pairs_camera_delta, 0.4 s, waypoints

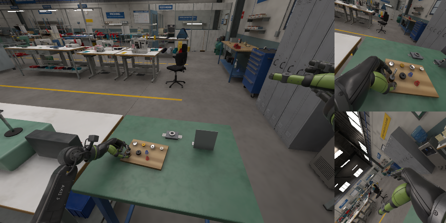R 293 -92 307, -32 -53 78, 94 -27 21, 96, tips 15 -12 123, 21 106 124, 4 106 125, -13 107 122, -28 104 102. L -188 192 636, 76 51 40, 8 53 -84, 15, tips 15 -26 125, 15 -68 125, 6 -44 74, -10 -40 66, -21 -39 60. Base. Camera 537, 0 -84 -54

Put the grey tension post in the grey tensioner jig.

R: position x=+0 y=+0 z=+0 | L: position x=+0 y=+0 z=+0 grip=-11 thumb thumb_x=+0 thumb_y=-9 thumb_z=+0 index index_x=+0 index_y=+8 index_z=+0 middle middle_x=+0 middle_y=+0 middle_z=+0 ring ring_x=+0 ring_y=+0 ring_z=+0 little little_x=+0 little_y=+0 little_z=+0 | base forward=+0 left=+0 turn_left=+0.0
